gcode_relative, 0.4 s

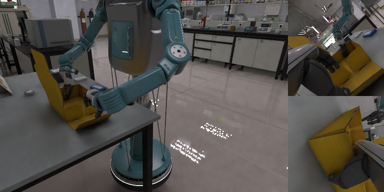R 432 -136 821, 48 0 -88, 0 100 0, 3, tips 13 38 123, 19 56 124, 4 57 124. L 432 221 887, 0 -52 -86, 1 86 -52, 49, tips 15 -14 124, 21 -78 125, 4 -78 125. Base. Camera 720 873 1247, -60 -69 -41, -75 66 -1

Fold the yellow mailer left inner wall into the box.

T1 G91 G1 X0.0 Y0.0 Z0.0 A0.0 B0.0 C0.0 S0.1
T2 G91 G1 X0.5 Y34.2 Z-22.8 A0.0 B0.0 C0.0 S41.3
T2 M100 (thumb) -0.2 4.0 0.2
